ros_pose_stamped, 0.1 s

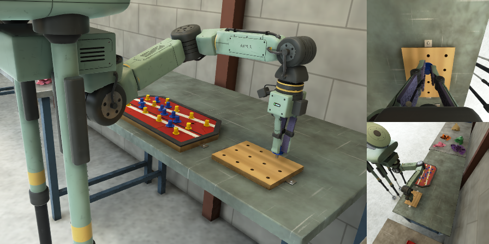R 579 -312 85, 1 0 -100, -100 1 -1, 11. Base. Camera -132 -711 446, 63 68 -37, 75 -66 6
pose: {position: {x: 0.5793, y: -0.3125, z: 0.0851}, orientation: {x: -0.704, y: 0.711, z: -0.002, w: 0.002}}
gripper: {position: 0.0112}
base: {forward: 0.0000, left: 0.0000, turn_left: 0.000}

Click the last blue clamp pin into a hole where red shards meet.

pose: {position: {x: 0.5825, y: -0.2646, z: 0.0956}, orientation: {x: -0.704, y: 0.711, z: 0.001, w: 0.001}}
gripper: {position: 0.0000}
base: {forward: 0.0002, left: 0.0001, turn_left: 0.000}
